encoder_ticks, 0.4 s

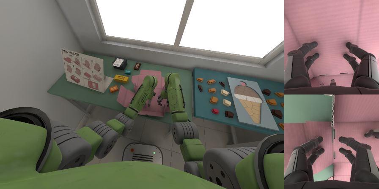R joints -8 -8 62 47 129 139 46, 478 -133 850, -14 1 -99, 1 100 1, 40, tips 19 -30 146, 18 26 143, -18 29 147, -18 -29 146. L joints -25 22 2 80 131 133 -34, 506 -3 817, 0 0 -100, 99 -17 0, 74, tips 19 45 147, 18 -45 146, -18 -44 147, -18 43 146. Torso joints 730. Base. Head 6 58. Camera 97 7 1562, 53 6 -85, 11 -99 0
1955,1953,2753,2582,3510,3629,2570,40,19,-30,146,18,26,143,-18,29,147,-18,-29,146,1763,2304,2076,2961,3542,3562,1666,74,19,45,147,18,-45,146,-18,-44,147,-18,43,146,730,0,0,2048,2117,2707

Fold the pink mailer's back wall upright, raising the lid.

1956,1969,2745,2572,3511,3628,2570,42,18,-29,146,18,29,147,-18,30,147,-18,-29,147,1763,2300,2062,2955,3562,3526,1686,58,19,45,147,18,-37,147,-18,-49,147,-18,47,147,729,0,0,2048,2117,2707
